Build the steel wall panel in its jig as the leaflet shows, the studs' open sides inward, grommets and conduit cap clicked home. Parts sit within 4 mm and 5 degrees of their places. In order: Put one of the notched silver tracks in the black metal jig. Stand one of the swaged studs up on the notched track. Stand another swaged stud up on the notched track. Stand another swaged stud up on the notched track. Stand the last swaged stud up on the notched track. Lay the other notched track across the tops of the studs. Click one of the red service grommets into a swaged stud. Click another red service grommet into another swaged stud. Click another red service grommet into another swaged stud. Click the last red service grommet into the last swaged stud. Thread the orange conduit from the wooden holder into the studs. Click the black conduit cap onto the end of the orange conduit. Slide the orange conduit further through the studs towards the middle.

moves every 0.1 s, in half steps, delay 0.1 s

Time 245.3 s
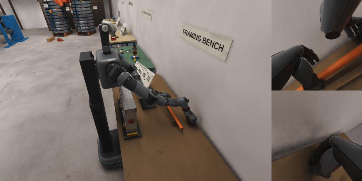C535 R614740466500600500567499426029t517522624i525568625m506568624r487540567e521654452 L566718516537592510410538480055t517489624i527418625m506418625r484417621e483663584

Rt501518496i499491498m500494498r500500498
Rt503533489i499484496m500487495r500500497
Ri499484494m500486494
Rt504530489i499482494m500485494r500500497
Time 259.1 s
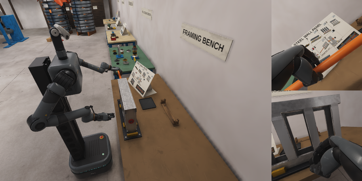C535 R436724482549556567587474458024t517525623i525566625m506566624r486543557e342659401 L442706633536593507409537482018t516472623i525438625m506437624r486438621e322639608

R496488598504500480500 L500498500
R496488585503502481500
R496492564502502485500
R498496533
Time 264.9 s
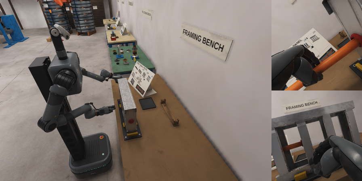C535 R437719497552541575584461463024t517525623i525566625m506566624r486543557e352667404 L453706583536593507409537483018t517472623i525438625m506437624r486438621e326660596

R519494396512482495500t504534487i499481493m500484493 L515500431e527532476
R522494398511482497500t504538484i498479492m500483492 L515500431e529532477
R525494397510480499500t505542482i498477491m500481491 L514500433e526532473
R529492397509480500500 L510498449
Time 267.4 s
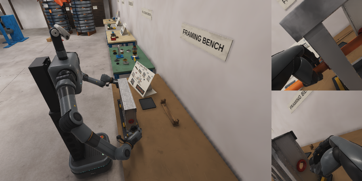C535 R488701420480534592595484526024t516525623i525566625m506566624r486543556e412632377 L458706559536593507409537483018t516472623i525438625m506437624r486438621e335671586

Lt500501500i500499500m500499500r500499500
Lt500501500i500499500m500498500r500498500
Lt500500499i500498500m500497500r500497500
Lt500501500i500497500m500497500r500497500
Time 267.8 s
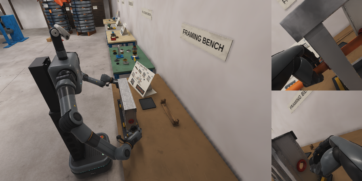C535 R488701420480534592595484526024t517525623i525566625m506566624r486543556e411632377 L458706559536593506409537483023t517475624i525436625m506436625r486437621e335671586

Lt500506500i501492500m500493500r499492500
Lt500505500
Lt500503500i500495500
hold
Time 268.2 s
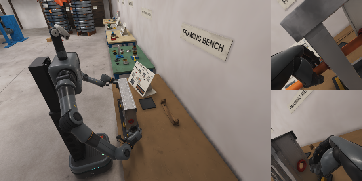C535 R488701420480534592595484526024t517525623i525566625m506566624r486543556e411632377 L458706559536593506409537483033t517479624i526429625m506430625r485429621e335671586

L497500514t500503500i500496500m500496500r500496500
L489500540496500500500t500508500i501491500m500490500r499491500
L483500568494502499500t500509500i501491500m500490500r499490500
L479500591492502498500
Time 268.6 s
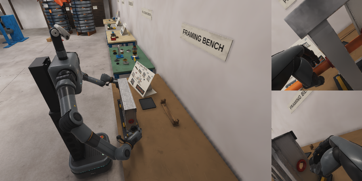C535 R488701419480534592595484526024t517525623i525566625m506566624r486543556e411632377 L457706563536593505409537482042t517482624i526424625m506424625r485424621e333670588

L475500603490502497500e460440547
L474500605490502497500
L475500603492502498500
L477500599492502498500
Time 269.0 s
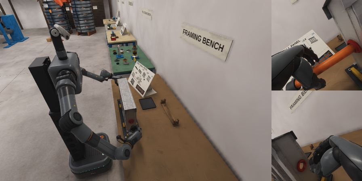C535 R488701420480534592595484526024t517525623i525566625m506566624r486543556e412632377 L452706584538592498409537481054t517489624i527418625m506418625r484417621e325657598

L479502587492500498500
L483500568494500499500
L490500543
R500500500 L495500518
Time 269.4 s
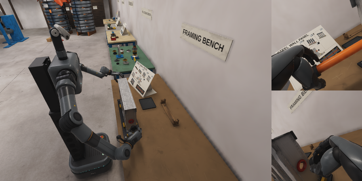C535 R488701420480534592595484526024t517525623i525566625m506566624r486543556e412632377 L448706602539592492409537480055t517489624i527418625m506418625r484417621e321647603

L498500503500500500500
hold
hold
L502502497
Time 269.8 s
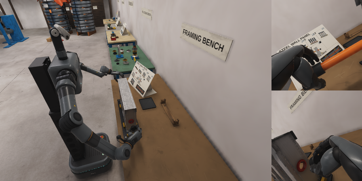C535 R488701420480534592595484526024t517525623i525566625m506566624r486543556e411632377 L447706605539592492409537480055t517489624i527418625m506418625r484417621e321646604

L506504494t500496500i500502500m500503500r500503500
Lt500494500i500505500m500505500r500505500
L501502498m500505500
Lt500496500i500505500m500505500r500505500
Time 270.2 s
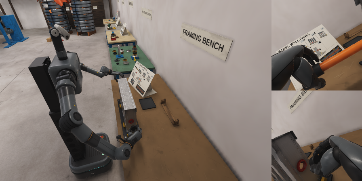C535 R488701420480534592595484526024t517525623i525566625m506566624r486543556e411632377 L448706604539592492409537480050t517486624i527420625m506420625r484420621e321647604

Lt500496500i499506500m500506500r500505500
Li499506500m500506500r500505500
Lt500496500i499507500m500506500r500505500
Lt500496500i499507500m500506500r500505500
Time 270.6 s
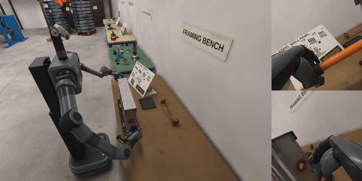C535 R488701420480534592595484526024t517525623i525566625m506566624r486543556e411632377 L448706604539592492409537480038t517481624i526427625m506427625r485426621e321647604

Lt500496500i499507500m500506500r500505500
Lt500501500i500502499m500506500r500505500
Lt500495499i500505498m500501499r501508500
Lt501487498i499508498m500501499
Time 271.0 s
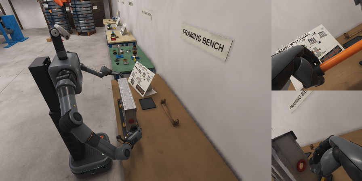C535 R488701420480534592595484526024t517525623i525566625m506566624r486543556e411632377 L448706604539592492409537480032t517481624i525432626m506433625r486432621e321647604

Lt502479495i499510497m500502498
Li499511497m500504498
Lt502481496i499513497m500506498r500502500
Lm500507498
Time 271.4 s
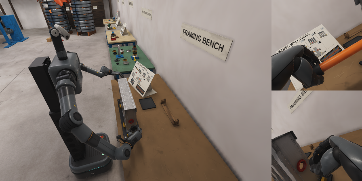C535 R488701420480534592595484526024t517525623i525566625m506566624r486543556e411632377 L448706604539592492409537480030t517478623i525432625m506432625r486439621e321647604

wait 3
L503498499
L505498496
L505498482
L508498470
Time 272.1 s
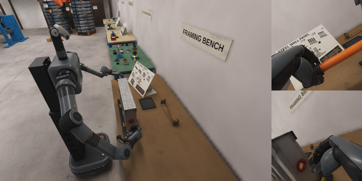C535 R488701420480534592595484526024t517525623i525566625m506566624r486543556e411632377 L448706603539592492409537480030t516479623i525432625m506432625r486440621e322647604

L507498472
L503500481
L503500486
L502500488
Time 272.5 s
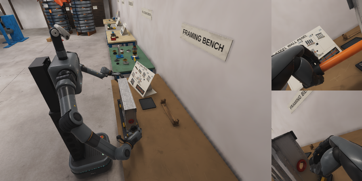C535 R488701420480534592595484526024t517525623i525566625m506566624r486543556e411632377 L449706598539592492409537480030t516479623i525432625m506432625r486440621e322650602

hold
hold
hold
L506500473
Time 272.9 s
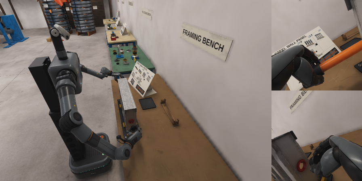C535 R488701420480534592595484526024t517525623i525566625m506566624r486543556e411632377 L450706597539592492409537480030t516479623i525432625m506432625r486440621e322651602

L512500449
L513500439502502501500e515522490
L514498437
L518500423
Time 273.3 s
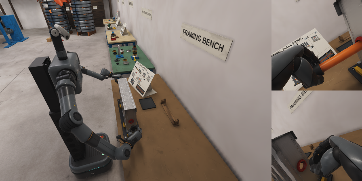C535 R488701420480534592595484526024t517525623i525566625m506566624r486543556e411632377 L452706586539592493409537481030t517479623i525432625m506432625r486440621e324655600

L519500412
L515500428
L509500450
L508500470
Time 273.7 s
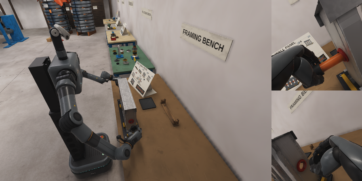C535 R488701420480534592595484526024t517525623i525566625m506566624r486543556e412632377 L455706570539592493409537481030t517478623i525432625m506432625r486440621e328663593

L503500481
L502500488
L502500488
L503500486
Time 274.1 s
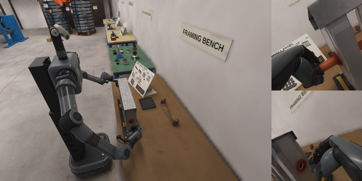C535 R488701420480534592595484526024t517525623i525566625m506566624r486543556e412632377 L456706566539592492409537481030t517479623i525432625m506432625r486440621e329666591

L502500488
L502500492
hold
hold
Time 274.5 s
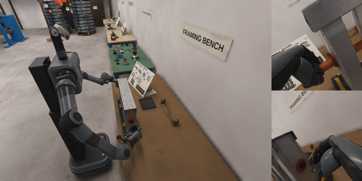C535 R488701420480534592595484526024t517525623i525566625m506566624r486543556e412632377 L457706564539592492409537481030t517479623i525432625m506432625r486440621e330667590

hold
L501500489e504502500
L505500475498500499500e508508493
L506500469
L506500469
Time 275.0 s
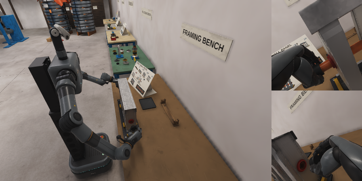C535 R488701420480534592595484526024t517525623i525566625m506566624r486543556e412632377 L457706561539592492409537481030t517479623i525432625m506432625r486440621e331668589

L505500475
L504500484
L501500494
hold
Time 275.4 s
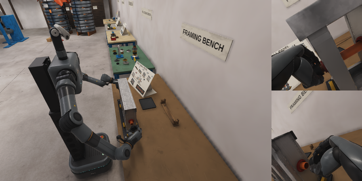C535 R488701420480534592595484526024t517525623i525566625m506566624r486543556e412632377 L459706556539592492409537481030t517478623i525432625m506432625r486440621e333671586

hold
R496506520
R491512541m500487495
R493514542499498502500
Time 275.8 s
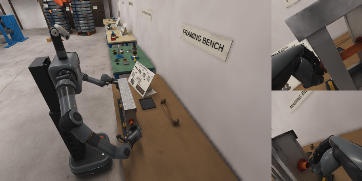C535 R487702423480534592595484526024t517525623i525566625m506566624r486543556e411632377 L459706556539592492409537481030t517478623i525432625m506432625r486440621e333671586

R494510531
R494504527
R496502520
R498504512
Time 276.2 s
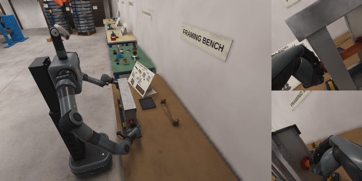C535 R486704430479534592595485527024t517525623i525566625m506566624r486543557e411633377 L459706556539592492409537481030t517478623i525432625m506432625r486440621e333671586

R499510506
R498512503504500500500
R498512503511500501500
R499512502520500504500t503532488i499482493m500486494
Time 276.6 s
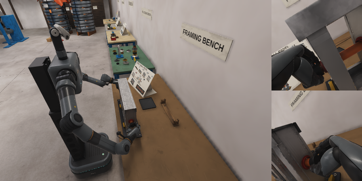C535 R486706431479532592595484527024t517525623i525566625m506566624r486543556e411635378 L459706556539592492409537481030t517478623i525432625m506432625r486440621e333671586

R498514503528500507500t504536486i498479493m500483493
R499512506534500509500t504539483i498477491m500482491
R499510506534500509500t504541482m500481491
R498504508525500505500
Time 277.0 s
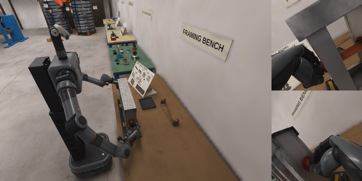C535 R486707432478510597596484523024t517525623i525566625m506566624r486543557e413645383 L459706556539592492409537481030t517478623i525432625m506432625r486440621e333671586

R498502508514500503500t505541482i498477491
R499500506
R499500506t505535486i499480493m500484493r500500499
Rt505530490i499483495m500486495
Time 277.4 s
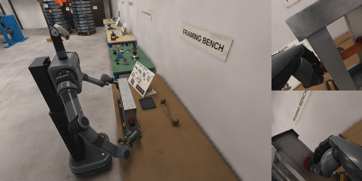C535 R485707433478500598596484522024t516525623i525565624m506566624r486543556e414650387 L459706556539592492409537481030t517478623i525432625m506432625r486440621e333671586

R499498502
Ri499483494m500486494
hold
hold
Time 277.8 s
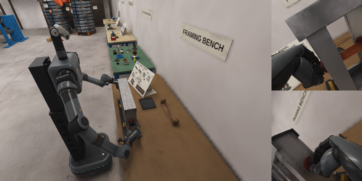C535 R485707434478500598596484522024t517525624i525566625m506566624r486543556e413650386 L459706556539592492409537481030t517478623i525432625m506432625r486440621e333671586

hold
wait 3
R498500503 L499500497t504470491i498519494m500509497
R497500505 L500500496t506458483i498526490m500513495
R498500508 L502500492t506458482i498527489
